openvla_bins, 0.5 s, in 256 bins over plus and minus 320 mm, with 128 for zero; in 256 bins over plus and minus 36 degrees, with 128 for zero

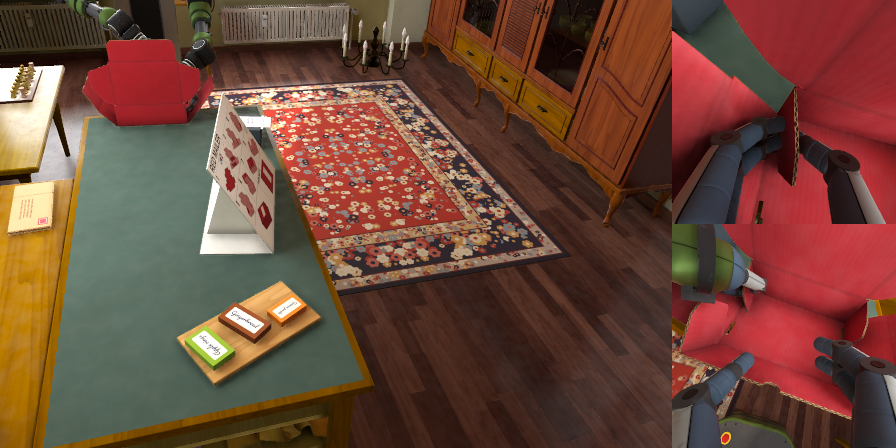R -694 -543 2008, 25 96 -12, -80 13 -59, 66, tips 0 -42 145, 12 40 147, -12 42 146. L -556 -421 1961, 2 100 -6, -92 0 -40, 0, tips 0 7 144, 12 -6 144, -12 -7 146. Base. Camera 942, 6 -79 -61

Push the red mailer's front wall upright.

133 136 142 115 93 106 135 128 128 128 128 128 128 128 128 128 128 128 128 128 128 128 0 128 128 128 128 128 128 128 128 128 128 128 128
